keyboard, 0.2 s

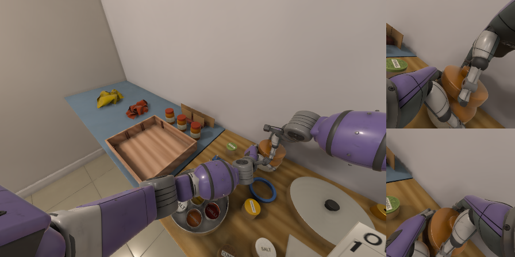R 345 430 378, 0 100 -4, 44 3 90, 96, tips 15 -12 123, 22 104 125, 3 103 125, -13 98 122. L 340 491 374, 87 49 9, 10 1 -99, 96, tips 15 13 122, 21 -111 121, 4 -109 125, -12 -106 122. Base. Head 20 40. Camera 1330, 0 64 77, 100 0 0

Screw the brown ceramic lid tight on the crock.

R> e8 x10 L> x4
